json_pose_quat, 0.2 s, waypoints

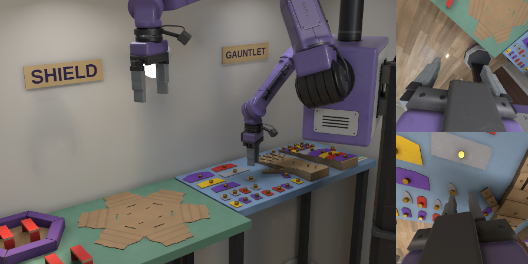R 418 -292 69, 0 -1 -100, -5 -100 1, 30. L 445 383 466, 0 0 -100, 0 -100 0, 94. Base. Camera -135 1314 687, 42 -86 -28, -90 -44 -2
{"right": {"position": [0.418, -0.292, 0.069], "rotation": [0.005, 1.000, -0.023, 0.001], "gripper": 0.030}, "left": {"position": [0.445, 0.383, 0.466], "rotation": [0.000, -1.000, 0.000, 0.000], "gripper": 0.094}, "base": [0.000, 0.000, 0.000]}

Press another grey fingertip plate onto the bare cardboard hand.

{"right": {"position": [0.416, -0.261, 0.048], "rotation": [0.000, 0.999, 0.038, 0.001]}, "left": {"position": [0.445, 0.383, 0.467]}}
